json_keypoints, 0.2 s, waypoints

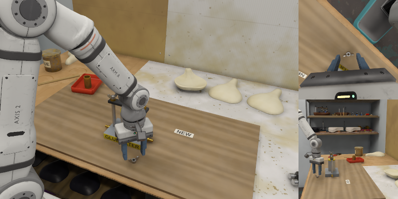R 379 -157 52, 0 0 -100, -70 72 0, 51. Base. Camera -180 -424 657, 79 31 -54, 38 -92 3
{"arm": {"points": [378.9, -156.7, 172.4, 403.6, -182.5, 52.4, 353.8, -131.4, 52.4]}, "base": [0.0, 0.0, 0.000]}

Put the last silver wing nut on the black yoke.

{"arm": {"points": [378.9, -156.8, 170.0, 403.6, -182.7, 50.1, 353.9, -131.5, 50.0]}, "base": [0.2, 0.0, 0.000]}
